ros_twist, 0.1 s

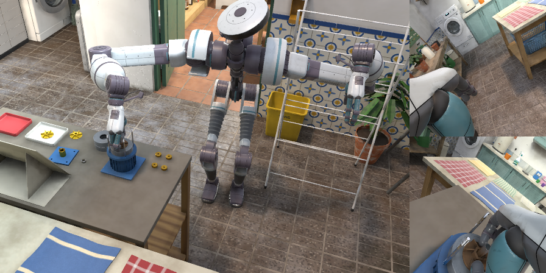R 705 -419 130, 0 0 -100, 100 7 0, 17, tips 24 32 133, 25 85 135, 9 55 93. L 416 527 258, 0 0 -100, -100 0 0, 119, tips 21 14 152, 30 -130 154, 6 -130 154. Base. Camera 1956 128 1253, -77 -11 -63, -17 98 4

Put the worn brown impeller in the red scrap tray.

right_twist: {linear: {x: 0.000, y: 0.000, z: 0.000}, angular: {x: 0.00, y: 0.00, z: 0.00}}
right_gripper: {position: 0.011}
right_thumb: {thumb_x: 0.000, thumb_y: 0.011, thumb_z: 0.000}
right_index: {index_x: 0.005, index_y: -0.012, index_z: 0.000}
right_middle: {middle_x: 0.000, middle_y: 0.000, middle_z: 0.000}
left_twist: {linear: {x: 0.000, y: 0.000, z: 0.000}, angular: {x: 0.00, y: 0.00, z: 0.00}}
left_gripper: {position: 0.119}
left_thumb: {thumb_x: 0.000, thumb_y: 0.000, thumb_z: 0.000}
left_index: {index_x: 0.000, index_y: 0.000, index_z: 0.000}
left_middle: {middle_x: 0.000, middle_y: 0.000, middle_z: 0.000}
cmd_vel: {linear: {x: 0.000, y: 0.000}, angular: {z: 0.00}}
